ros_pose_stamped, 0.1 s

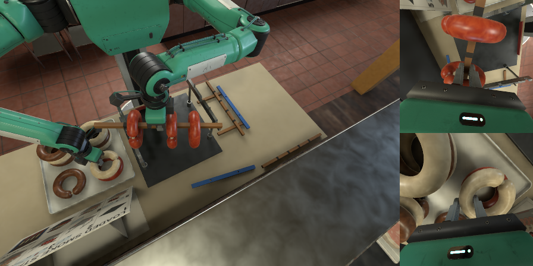R 458 -331 54, 0 -1 -100, 68 73 -1, 31. L 572 -56 342, -1 -1 -100, -91 40 0, 13. Base. Camera 885 -121 864, -39 27 -88, 45 89 7
right_pose: {position: {x: 0.4580, y: -0.3313, z: 0.0540}, orientation: {x: 0.365, y: 0.931, z: -0.004, w: 0.001}}
right_gripper: {position: 0.0315}
left_pose: {position: {x: 0.5719, y: -0.0560, z: 0.3416}, orientation: {x: 0.546, y: -0.838, z: 0.003, w: 0.005}}
left_gripper: {position: 0.0130}
base: {forward: 0.0000, left: 0.0000, turn_left: 0.000}

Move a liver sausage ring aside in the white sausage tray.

right_pose: {position: {x: 0.4580, y: -0.3445, z: 0.0747}, orientation: {x: 0.365, y: 0.931, z: -0.002, w: 0.002}}
right_gripper: {position: 0.0000}
left_pose: {position: {x: 0.5717, y: -0.0558, z: 0.3440}, orientation: {x: 0.546, y: -0.838, z: 0.002, w: 0.004}}
left_gripper: {position: 0.0000}
base: {forward: 0.0000, left: 0.0001, turn_left: 0.000}
